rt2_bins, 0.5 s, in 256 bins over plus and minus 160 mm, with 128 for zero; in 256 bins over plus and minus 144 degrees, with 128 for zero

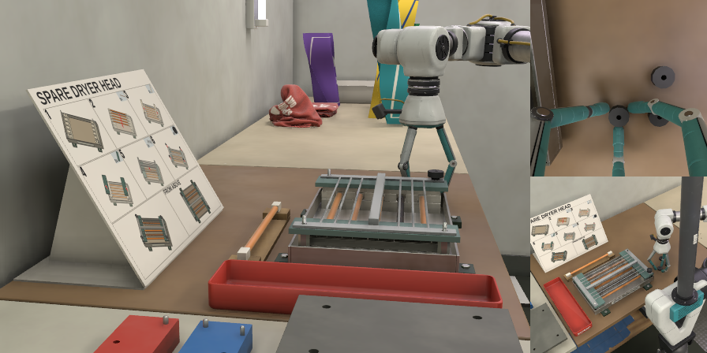R 384 -216 -9, 0 0 -100, -48 -88 0, 29, tips 0 -21 199, 19 10 199, -18 10 199. Camera 368 1149 325, 22 -95 -21, -97 -23 0

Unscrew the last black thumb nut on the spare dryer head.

0 128 128 145 128 128 118 205 128 126 129 129 128 128 127 129 128
